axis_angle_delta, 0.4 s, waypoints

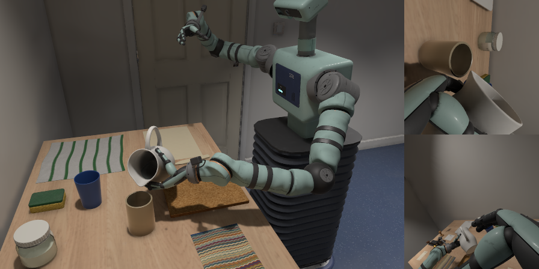R 436 -123 429, -24 91 -32, 97 26 0, 81, tips 13 -10 103, 18 89 104, 3 90 105. L 678 283 158, 68 -65 34, -56 -16 81, 81, tips 12 10 103, 17 -86 105, 3 -88 105. Camera 731 1022 624, -24 -86 -45, -96 27 0

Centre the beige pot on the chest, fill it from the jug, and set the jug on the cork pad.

right position: 0.0 0.0 0.0
left position: 0.0 0.1 0.1; rotation: -0.73 0.50 0.46 1.1; gripper: 6.9; thumb: 0.5 -4.4 0.1; index: -0.1 2.8 0.2; middle: 0.1 2.4 -0.1
